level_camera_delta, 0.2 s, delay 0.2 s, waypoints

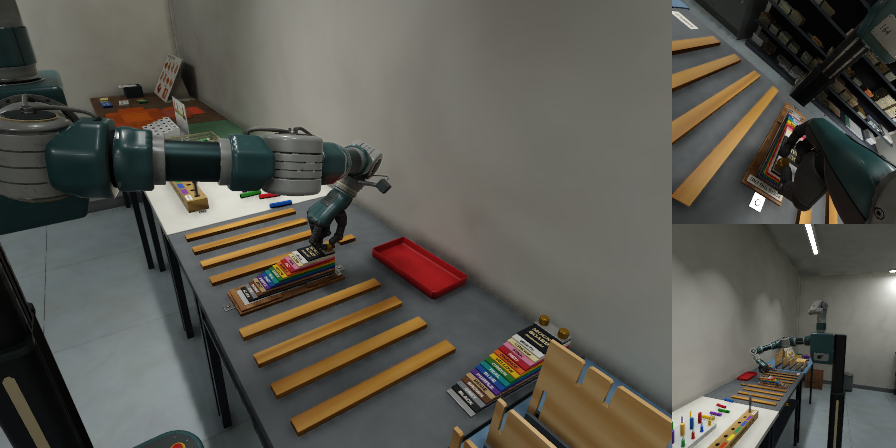R -18 512 828, -1 100 -1, -83 -1 -55, 4, tips 11 33 107, 20 59 109, 7 45 62, -10 42 56, -22 41 51. Base. Camera 598, 0 47 88, 100 0 0

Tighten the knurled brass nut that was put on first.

R500500501500493500496t511520487i504480486m500499501r500501499l500500500 B500501500
